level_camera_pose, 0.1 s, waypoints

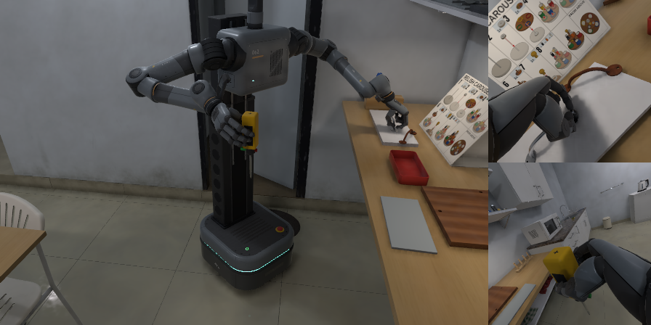R 15 436 978, 84 49 -21, -21 -7 -98, 36, tips 23 19 124, 26 71 125, 6 70 124, -14 68 121. L 705 669 1549, 0 100 0, -94 0 35, 0, tips 17 -35 108, 25 -54 109, 6 -44 69, -13 -41 61. Base. Camera 702, 0 48 88, 100 1 0
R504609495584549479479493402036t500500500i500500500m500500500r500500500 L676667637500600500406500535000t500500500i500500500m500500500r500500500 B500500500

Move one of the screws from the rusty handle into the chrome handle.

R504609495584549478479493403021t501530491i499482496m500492497r500496499 L676669638500600500406500535000t502498499i500502498
